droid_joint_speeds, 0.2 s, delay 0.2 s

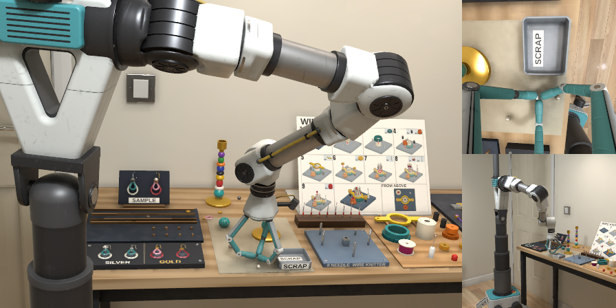R joints 62 75 -117 122 43 -51 -98, 339 -369 -9, 6 -1 -100, -97 25 -6, 7, tips 0 -10 167, 8 5 167, -9 5 167. Torso joints 521. Base. Camera -911 -409 720, 94 9 -33, 12 -99 7

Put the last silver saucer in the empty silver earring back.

[-0.07, -0.34, 0.06, 0.32, -0.20, -0.41, 0.35, 0.98, 0.000, 0.000, 0.000, 0.000, 0.000, 0.000, 0.000, 0.000, 0.000, 0.000, 0.000, 0.000, 0.00]
